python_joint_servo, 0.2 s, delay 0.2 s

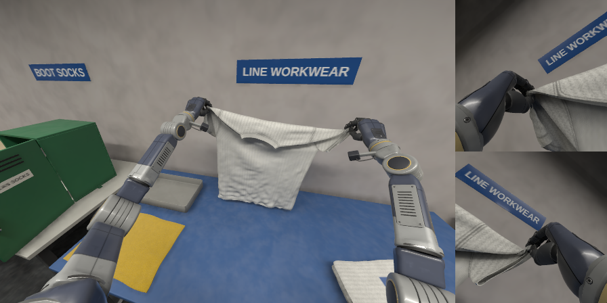R joints 22 68 -12 55 64 -23 -43, 807 -309 545, 92 13 -38, 37 5 93, 0, tips 11 53 118, 21 58 126, 3 61 126, -12 53 122, -28 54 109. L joints 32 80 -42 54 55 -14 -5, 808 288 597, 92 -13 -37, -37 5 -93, 0, tips 17 -53 119, 23 -62 127, 4 -56 125, -13 -50 122, -27 -53 109. Torso joints 660. Base. Head 14 27. Camera 125 22 751, 86 22 -46, 24 -97 0
right.servo_j([0.382, 1.180, -0.204, 0.954, 1.110, -0.408, -0.758])
right.gripper.move(0.000)
right.move_thumb(0.011, 0.053, 0.118)
right.move_index(0.021, 0.058, 0.126)
right.move_middle(0.003, 0.061, 0.126)
right.move_ring(-0.012, 0.053, 0.122)
right.move_little(-0.028, 0.054, 0.109)
left.servo_j([0.564, 1.398, -0.741, 0.942, 0.966, -0.242, -0.092])
left.gripper.move(0.000)
left.move_thumb(0.017, -0.053, 0.119)
left.move_index(0.023, -0.062, 0.127)
left.move_middle(0.004, -0.056, 0.125)
left.move_ring(-0.013, -0.050, 0.122)
left.move_little(-0.027, -0.053, 0.109)
torso.move(0.660)
base.move(0.000, 0.000, 0.000)
head.move(0.245, 0.471)

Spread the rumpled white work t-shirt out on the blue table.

right.servo_j([0.381, 1.180, -0.203, 0.955, 1.105, -0.408, -0.754])
right.move_thumb(0.021, 0.079, 0.101)
right.move_index(0.020, 0.033, 0.114)
right.move_middle(0.005, 0.048, 0.120)
right.move_ring(-0.012, 0.053, 0.121)
left.servo_j([0.563, 1.398, -0.740, 0.942, 0.965, -0.243, -0.091])
left.move_thumb(0.021, -0.079, 0.101)
left.move_index(0.019, -0.032, 0.113)
left.move_middle(0.005, -0.045, 0.119)
